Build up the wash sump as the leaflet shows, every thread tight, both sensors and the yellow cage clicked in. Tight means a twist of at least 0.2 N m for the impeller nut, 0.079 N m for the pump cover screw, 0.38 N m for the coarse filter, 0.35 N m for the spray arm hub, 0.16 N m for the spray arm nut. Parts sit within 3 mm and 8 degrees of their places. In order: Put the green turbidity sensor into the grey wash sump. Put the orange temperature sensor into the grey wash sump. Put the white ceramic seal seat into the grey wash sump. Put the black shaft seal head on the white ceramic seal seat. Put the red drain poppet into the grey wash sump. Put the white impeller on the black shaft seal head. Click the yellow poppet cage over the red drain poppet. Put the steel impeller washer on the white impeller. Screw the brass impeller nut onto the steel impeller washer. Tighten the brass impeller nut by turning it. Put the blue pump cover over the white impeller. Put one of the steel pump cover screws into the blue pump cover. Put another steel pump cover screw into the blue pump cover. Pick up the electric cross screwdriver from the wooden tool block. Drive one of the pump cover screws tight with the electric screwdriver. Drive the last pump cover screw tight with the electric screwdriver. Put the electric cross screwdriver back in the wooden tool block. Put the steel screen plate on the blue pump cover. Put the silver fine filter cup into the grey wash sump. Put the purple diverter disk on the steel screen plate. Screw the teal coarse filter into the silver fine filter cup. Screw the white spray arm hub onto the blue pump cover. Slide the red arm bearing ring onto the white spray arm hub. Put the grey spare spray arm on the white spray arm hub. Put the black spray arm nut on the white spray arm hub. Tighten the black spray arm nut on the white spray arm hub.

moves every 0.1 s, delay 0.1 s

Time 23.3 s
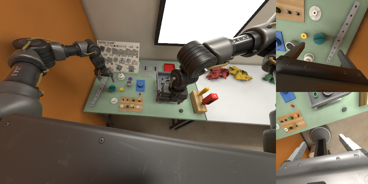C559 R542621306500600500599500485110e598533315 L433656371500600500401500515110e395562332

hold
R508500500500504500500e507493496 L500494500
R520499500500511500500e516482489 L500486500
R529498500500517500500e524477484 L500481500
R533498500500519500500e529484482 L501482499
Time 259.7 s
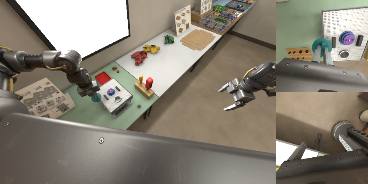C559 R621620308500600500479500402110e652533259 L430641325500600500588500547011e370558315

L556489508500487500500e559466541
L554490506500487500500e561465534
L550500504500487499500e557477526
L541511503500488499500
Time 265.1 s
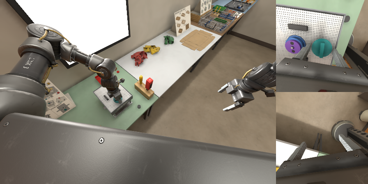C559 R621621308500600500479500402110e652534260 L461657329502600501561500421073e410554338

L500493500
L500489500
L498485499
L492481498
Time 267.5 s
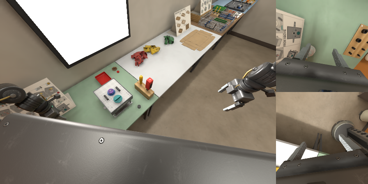C559 R622621308500600500479500402110e652534260 L365659297501600500574500433073e341553255

L448507483500497501500e500500472
L451508484500497500500e500500480
L456509485500497500500e501500487
L470513490500498501500
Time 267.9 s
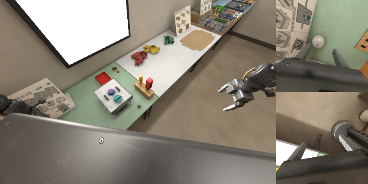C559 R621621308500600500479500402110e652533260 L344662290501600500577499436073e341552244

L487517496
L497515499e499498516
L500507501
L501502501
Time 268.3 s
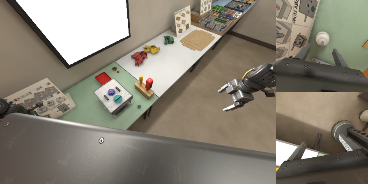C559 R622622308500600500479500402110e652534260 L339669288500600500578500437073e341553246

hold
hold
hold
hold
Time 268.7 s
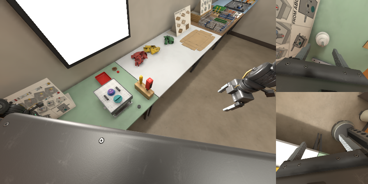C559 R621621308500600500479500402110e652534260 L339669288500600500578500437073e341552247

L501500500
hold
hold
hold
L501509500
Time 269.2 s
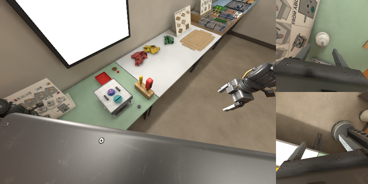C559 R621622308500600500479500402110e652534260 L339669288500600500578500437073e341552247

L502519500e500501521
L502524500e501502528
L501524500e502504527
L500523500e502507525
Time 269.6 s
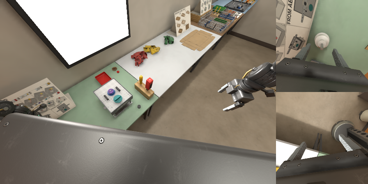C559 R621621308500600500479500402110e652534260 L339675288500600500578500437073e341553254

L500523499
L500523499
L500523500
L500521501
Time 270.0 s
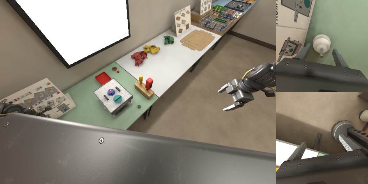C559 R621621308500600500479500402110e652534260 L339685288500600500578500437073e343557264

L500518500e505514511
L501510500
L500504498
hold
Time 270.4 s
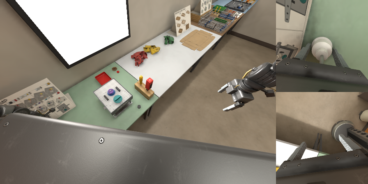C559 R621622308500600500479500402110e652534259 L340692287500600500578500437073e344562269

hold
hold
L500499500500500500460
L500499500500500500460
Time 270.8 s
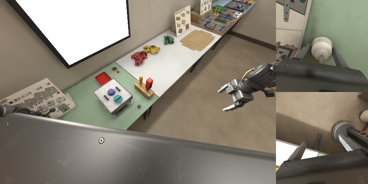C559 R621622308500600500479500402110e652534260 L340692288500600500578500437073e344562270

L500500500500500500460
L500500500500500500460
L500500500500500500490
L500500500500500500490
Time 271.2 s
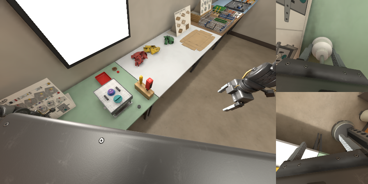C559 R621622308500600500479500402110e652534260 L340692288500600500578500437059e344562270

L500500500500500500490
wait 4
L506489503
L513478507500499500500
L526472514500498500500
L538471519500498500500
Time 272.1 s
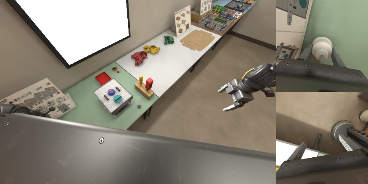C559 R622622308500600500479500402110e653534260 L342688289500600500578500438059e344559267

L545471523499498500500
L546472525499497500500
L545473525500497499500
L545473525500497499500
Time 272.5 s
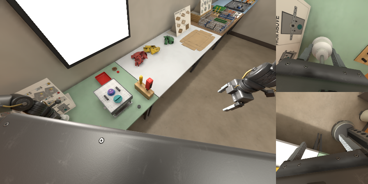C559 R621622308500600500479500402110e652534260 L358676298500600500580500441059e343556266

L546474524500497500500
L547475525
L548477525499498500500
L548478526499497500500
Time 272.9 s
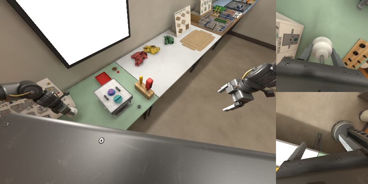C559 R622622308500600500479500402110e652534260 L377665308500600501583500444059e345557273

L549480526500497500500
L549481527500497500500
L548481526
L549480526499498500500e528499549
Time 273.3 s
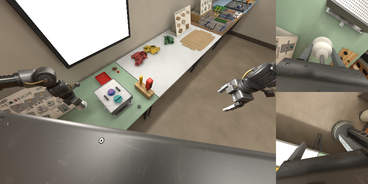C559 R621622308500600500479500402110e652534260 L397657318500600500585500447059e351560289

L550480526500497500500e532491550
L550480526500497500500e538483551
L549480526500497500500e543478549
L548480526500497500500e545473545
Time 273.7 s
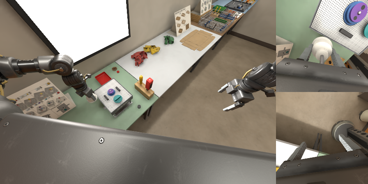C559 R622621308500600500479500402110e652534260 L417649329500600500587500450059e365557309

L548480526e545473539
L546482525500498500500e545480533
L541493521500498500500
L533505517500498499500
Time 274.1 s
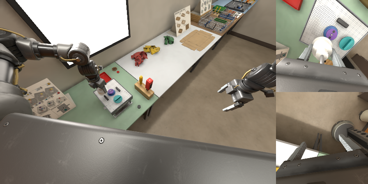C559 R621622308500600500479500402110e652534260 L434642338500600500588500453059e383548326

L519516510
L506520504
L499516500
L499509499
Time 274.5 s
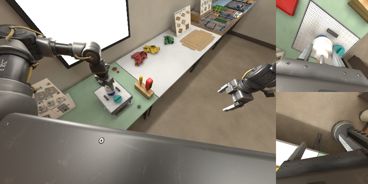C559 R621622308500600500479500402110e652534260 L445646344500600500589500455059e392551331

hold
L500501500500499501500
hold
L500500500500500500500
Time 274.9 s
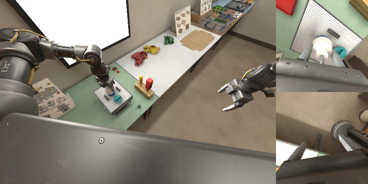C559 R622622308500600500479500402110e652534260 L446649344500600500589500455059e393553331

hold
hold
hold
hold
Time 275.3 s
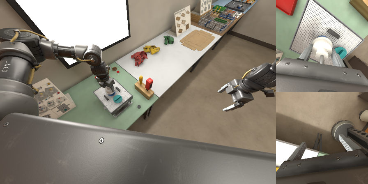C559 R621622308500600500479500402110e652534260 L445649344500600500589500455059e392553331

hold
L501501500
L500504500
L500509500
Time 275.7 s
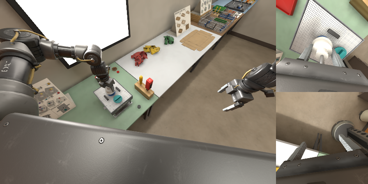C559 R621622308500600500479500402110e652534260 L445649344500600500589500455059e392553331

L500512500
L500512500
L500509500
L500509500
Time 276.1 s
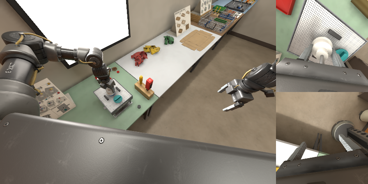C559 R621622308500600500479500402110e652534260 L446653344500600500589500455059e393556332

L500510499
hold
L500502500
hold
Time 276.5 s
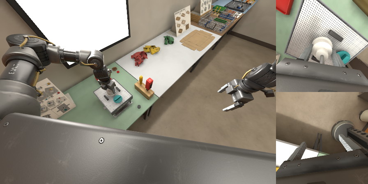C559 R621622308500600500479500402110e652534260 L446656345500600500589500455059e394558332

hold
L500502500500519500500
L500502500500537500500e503496502
L500503500500547500500
L500503500500548500500
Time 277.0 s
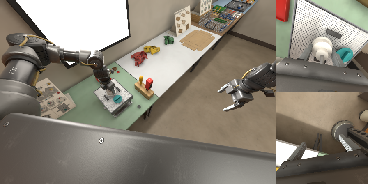C559 R621622308500600500479500402110e652534260 L446656345500600500581500441059e394557332

L500503500500548500500e503493502
L500503499500549500500
L500503499500549500500
L500503499500548500500
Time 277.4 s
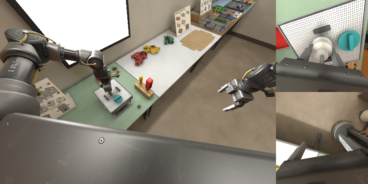C559 R621622308500600500479500402110e652534260 L446656345500600500519500402059e395554333

L500502499500548500500
L500502499500546500500
L500502499500531500500
hold
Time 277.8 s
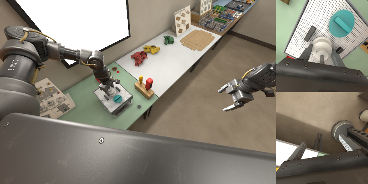C559 R621622308500600500479500402110e652534260 L446657344500600500455500410059e396553333

hold
hold
L500502500500504500510
L500502500500504500507
hold
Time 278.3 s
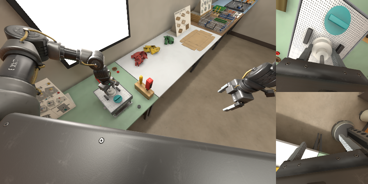C559 R621622308500600500479500402110e652534260 L446657345500600500447500415060e397553334

hold
L500500500
hold
L500495499e502494501
